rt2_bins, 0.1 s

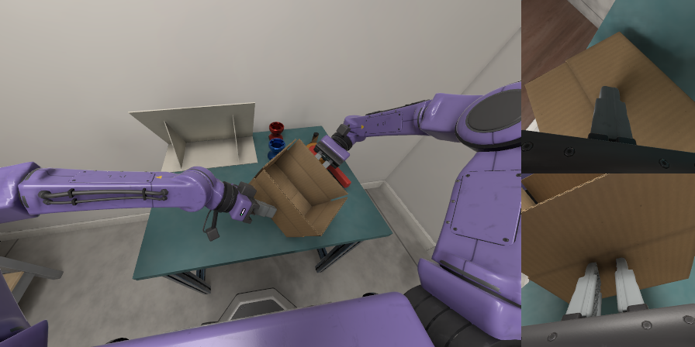R 453 -211 154, -45 79 -41, 77 58 27, 22. L 343 -67 149, -3 -78 -63, 86 30 -41, 0. Base. Head -8 50. Camera 126 -10 571, 64 -9 -77, -14 -99 0

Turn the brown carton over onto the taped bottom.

0 128 129 117 121 139 126 197 129 128 117 128 128 128 255 128 128 128 128 128
